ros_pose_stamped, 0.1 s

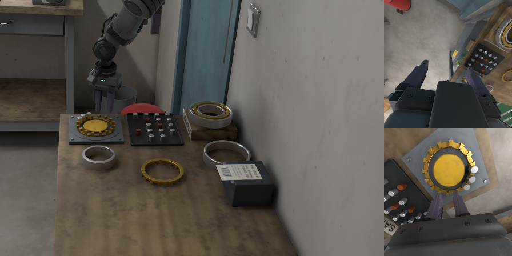R 252 -204 914, 0 0 -100, -82 57 0, 28. L 462 -30 1123, 0 0 -100, 0 -100 0, 94. Base. Camera -242 -1711 1726, 42 77 -48, 90 -43 10
right_pose: {position: {x: 0.2521, y: -0.2039, z: 0.9140}, orientation: {x: 0.465, y: -0.885, z: -0.001, w: 0.001}}
right_gripper: {position: 0.0282}
left_pose: {position: {x: 0.4623, y: -0.0303, z: 1.1229}, orientation: {x: -1.000, y: 0.000, z: 0.000, w: 0.000}}
left_gripper: {position: 0.0940}
base: {forward: 0.0000, left: 0.0000, turn_left: 0.000}

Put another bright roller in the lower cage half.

right_pose: {position: {x: 0.2973, y: -0.2020, z: 0.9118}, orientation: {x: 0.473, y: -0.881, z: -0.001, w: 0.002}}
left_pose: {position: {x: 0.4623, y: -0.0303, z: 1.1230}, orientation: {x: -1.000, y: 0.000, z: 0.000, w: 0.000}}
base: {forward: 0.0000, left: 0.0001, turn_left: 0.000}
